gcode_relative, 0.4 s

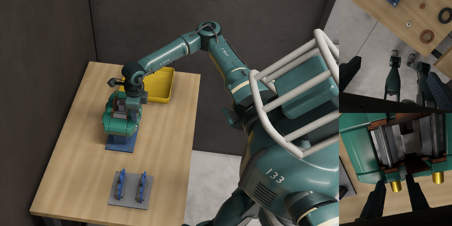R 350 -462 156, -1 -1 -100, -40 -92 1, 34. L 400 196 326, 0 0 -100, 0 -100 0, 110. Base. Camera 531 460 1243, -21 -62 -75, -96 28 4

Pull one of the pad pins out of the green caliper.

T1 G91 G1 X0.1 Y0.1 Z-0.5 A0.0 B0.0 C-0.5 S0.1
